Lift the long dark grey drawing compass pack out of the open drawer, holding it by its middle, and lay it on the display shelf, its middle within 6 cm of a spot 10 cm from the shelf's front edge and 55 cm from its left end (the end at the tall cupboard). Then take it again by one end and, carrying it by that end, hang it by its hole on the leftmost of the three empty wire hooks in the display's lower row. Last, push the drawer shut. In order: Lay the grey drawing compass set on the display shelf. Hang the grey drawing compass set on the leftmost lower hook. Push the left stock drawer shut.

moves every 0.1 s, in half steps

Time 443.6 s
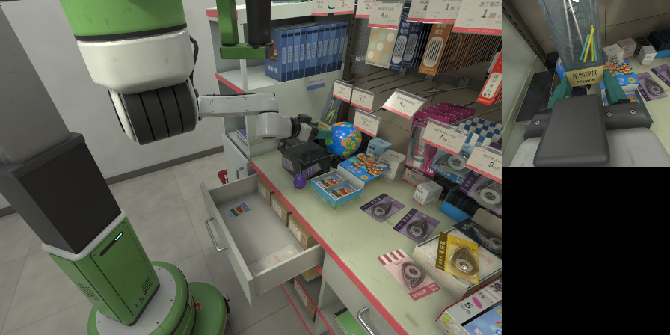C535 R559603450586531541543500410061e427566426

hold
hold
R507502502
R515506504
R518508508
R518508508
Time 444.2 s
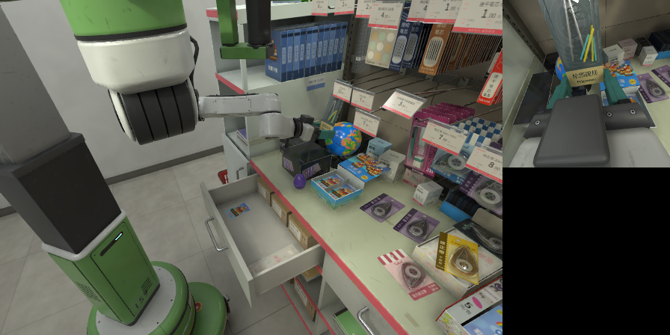C535 R562605451586531541543500410061e430567427

R519508510501500498500
R523510511502500493500
R525512510504500491500
R528512512504500491500
R530508515506500490500
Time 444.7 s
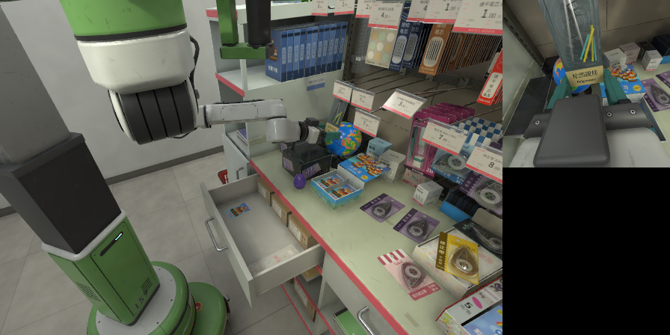C535 R568607454587526541543500410061e435574426

R535506518505500488500
R539504517507500486500
R540502519507498486500
R535502516505498488500
R528502514504500491500
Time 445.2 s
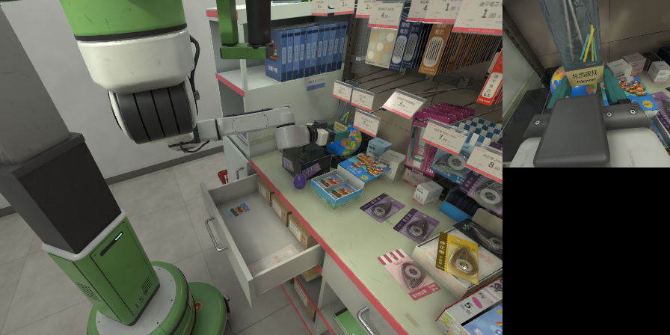C535 R578609459589514543543500410061e443585421

R516500506502500493500
hold
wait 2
R500500500
R500500500500500500510
R500500500500500500509
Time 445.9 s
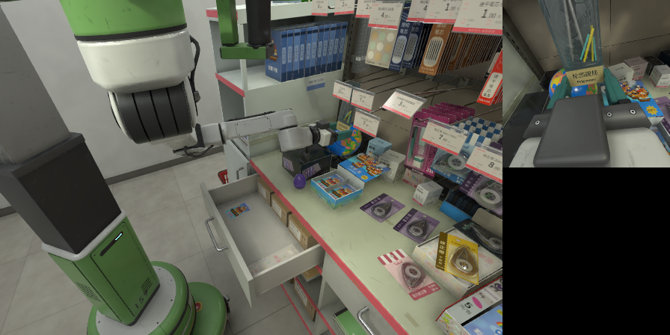C535 R580609460590511543543500410061e445588420

hold
hold
hold
hold
hold
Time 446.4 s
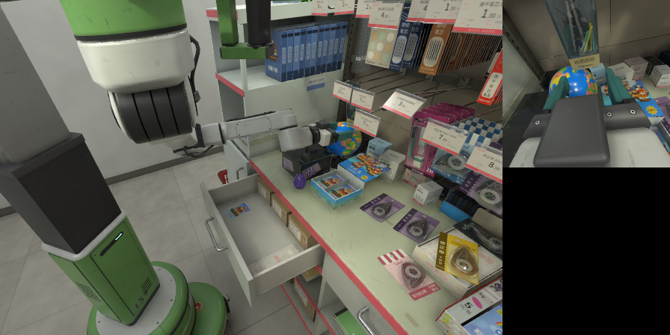C535 R580609460590511543543500410070e445588420

hold
hold
hold
R486498493500500502503
R468498485497500505508
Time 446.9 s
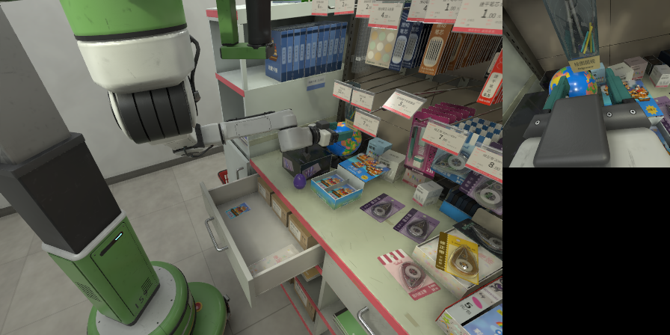C535 R579609459590512543543500410070e444588420

R438498472494500510500
R416502461494502516510
R403516456489502523500e415430515
R398532455487500530500e422416519
R399544457484500535500
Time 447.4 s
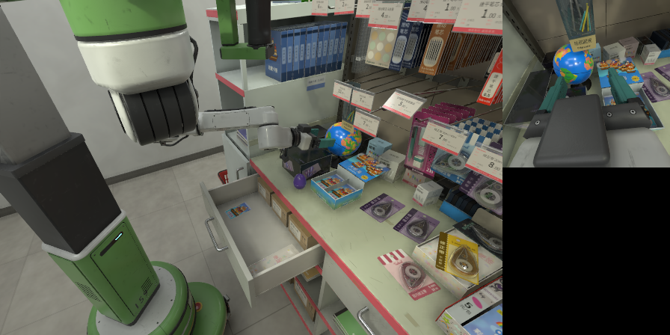C535 R558612450586529541543500410080e426575422

R399550459482500537500
R402552460482500537500
R402554460482500537500
R400552461482502537500
R399552459482502537500
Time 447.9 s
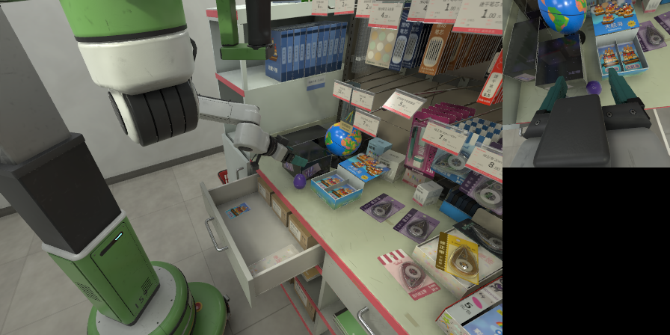C535 R535624440573558536543500410080e415553425

R397550457482500537500
R395548456482500537500
R393546456484500535500e502428508
R393544456483500533500
R390544455483500533500
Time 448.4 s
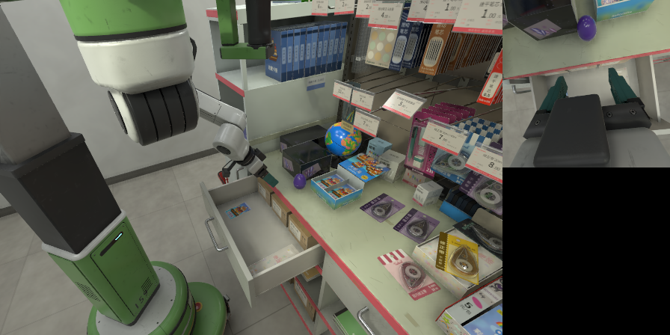C535 R508637429552582525543500410080e413535426

R390542455485502532500
R390538455487502530500
R392536454487500530500
R390536455485500530500
R392536454485500530500
